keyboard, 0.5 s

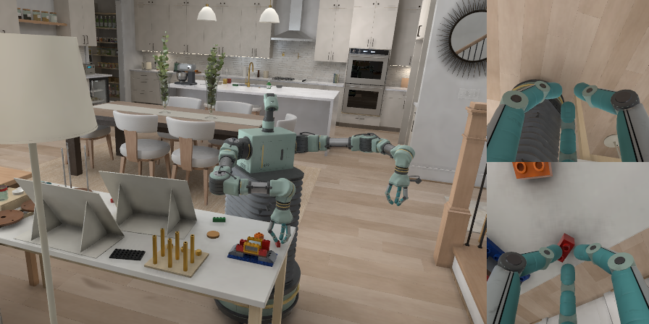R 200 798 1476, 0 100 0, 99 0 14, 18, tips 0 -17 147, 15 9 147, -15 9 147. L 774 683 1684, -1 100 0, 46 0 -89, 18, tips 0 17 146, 14 -8 147, -15 -8 146. Base. Camera 833, 1 29 96, 100 -5 0

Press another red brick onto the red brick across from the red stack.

R> a1 r1 w1 x18 thumb 0 11 0 index -9 -5 0 middle 9 -5 0
